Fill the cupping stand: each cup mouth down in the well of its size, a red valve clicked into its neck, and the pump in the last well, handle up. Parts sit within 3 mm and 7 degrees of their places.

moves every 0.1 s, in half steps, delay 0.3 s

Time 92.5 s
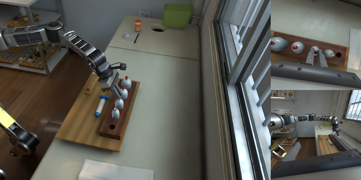C544 R392631344527507596594475475110e323674302 L489675419543590490479500402013e412625472

hold
hold
L498514499
L498504499501500504514
L498502499
L500500500
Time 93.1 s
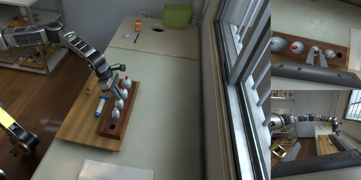C544 R392632344527507596594475475110e323675302 L489676419543590490479500402013e412625472

hold
L500498500
hold
hold
L485492505
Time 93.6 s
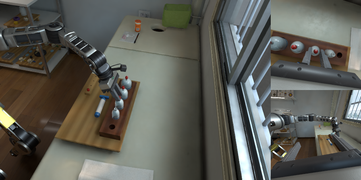C544 R392632344527507596594475475110e323675302 L489676419542590491479500402027e412625472

L468484512
L447484528500496500500
L432492541502494501500
L422502552502490501500e461492579
L418510557499488502503
L419518560499486502500
